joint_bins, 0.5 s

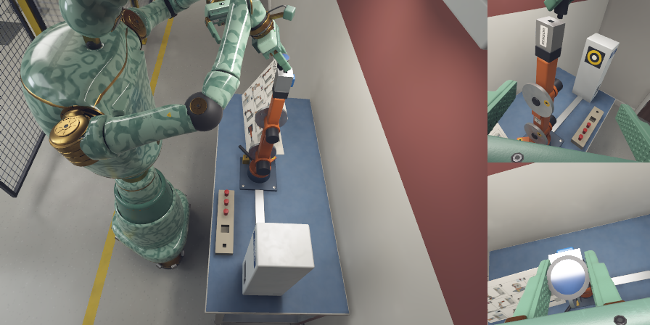R joints 107 -3 -63 70 101 -131 -71, 559 36 640, 66 0 -75, -1 -100 0, 36. L joints 42 72 -8 127 -85 65 -33, 406 214 601, 47 -82 -34, -87 -49 -4, 110. Torso joints 446. Base. Camera 388 -676 1147, 8 56 -82, 100 0 9

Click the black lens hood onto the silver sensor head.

124 121 129 113 112 141 112 42 128 128 128 128 128 128 128 255 128 128 128 128
